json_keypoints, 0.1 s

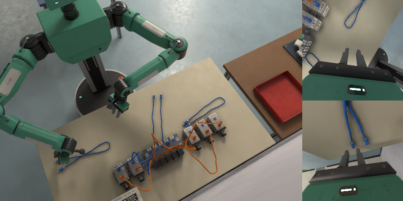R 581 -412 54, -13 -51 -85, 97 -23 -1, 24. L 536 -15 181, 13 -38 -92, -94 -33 0, 24. Base. Camera 1057 -62 1389, -37 19 -91, 47 88 -1
{"right": {"points": [595.9, -350.7, 156.6, 559.3, -406.7, 54.6, 602.1, -416.6, 54.2]}, "left": {"points": [520.2, 30.0, 290.6, 515.4, -22.7, 180.6, 557.2, -7.8, 180.6]}, "base": [0.0, 0.0, 0.000]}

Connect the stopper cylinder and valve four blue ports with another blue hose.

{"right": {"points": [595.7, -351.9, 151.1, 558.8, -408.2, 49.4, 601.6, -418.2, 48.9]}, "left": {"points": [520.3, 29.8, 290.6, 515.4, -22.9, 180.6, 557.3, -8.0, 180.6]}, "base": [0.1, 0.0, 0.000]}
